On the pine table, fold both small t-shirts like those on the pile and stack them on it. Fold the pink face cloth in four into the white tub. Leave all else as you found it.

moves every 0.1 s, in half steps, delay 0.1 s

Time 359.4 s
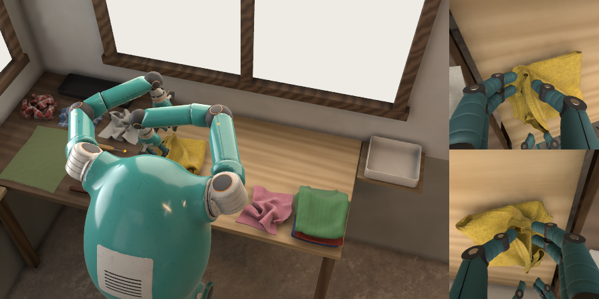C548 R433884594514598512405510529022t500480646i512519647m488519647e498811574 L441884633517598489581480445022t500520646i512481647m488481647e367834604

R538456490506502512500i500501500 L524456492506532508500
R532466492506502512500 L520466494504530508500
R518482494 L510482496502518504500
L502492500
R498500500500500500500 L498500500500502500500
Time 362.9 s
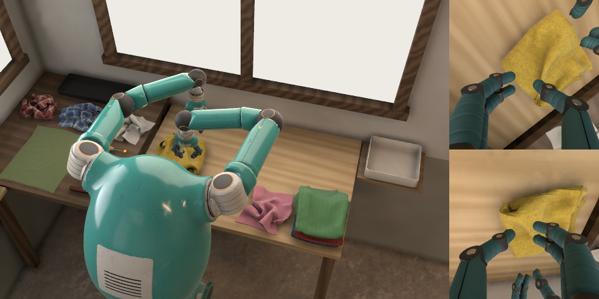C548 R460882592495598519403491524027t500478646i512521647m488521647e535813566 L466882623491597479416481449026t500522646i512479647m488479647e402829606

R516508500502500504500 L518508494498538498500e524492496
R516508498502498502500 L516508494498540496500
R516508500500498502500 L516506494498540496500
R514510498500498502500 L514510494498538498500
R514508500 L514508496498538498500
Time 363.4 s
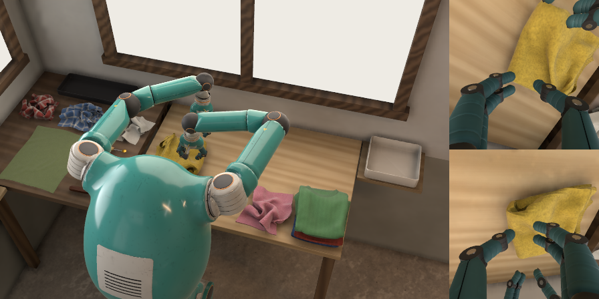C548 R464884592493598519403488523027t500477646i512522647m488521647e540813563 L470884622486597481403483483026t500523646i512479647m488479647e409828605

R512508500500498502500 L512508496498540496500
R510510500 L510510496498540496500
R508512500500500502500 L510512496498536496500
R506516498 L508518496500522498500
R504524498 L504524498
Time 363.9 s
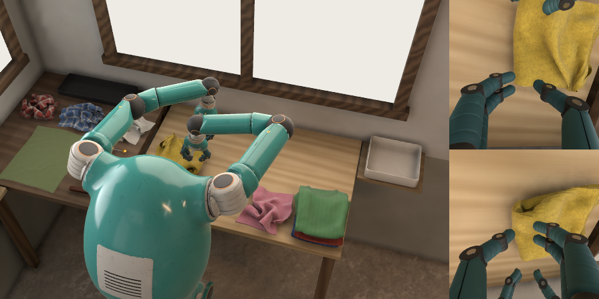C548 R467887592491598519403486522027t500477646i512522647m488521647e543816561 L474887621483597486403486520026t500523646i512479647m488479647e413828603

R502530500 L502530500
R502534500 L502532500
R502530500 L502530500
R502524500 L502524500
L500514500
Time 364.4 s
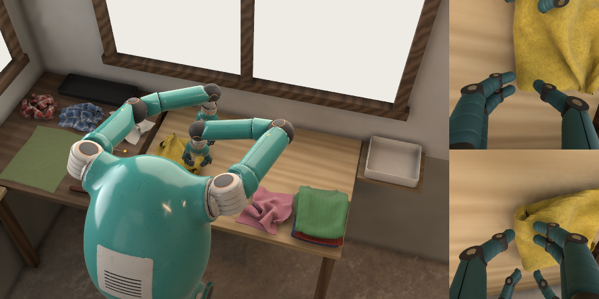C548 R468895592491598520403486522027t500477646i512522647m488521647e543821561 L474895620483598486403486521026t500523646i512479647m488479647e415832602

R500504500
hold
hold
R500508500 L500508500
R500516500 L500516500
R500522500 L500522500
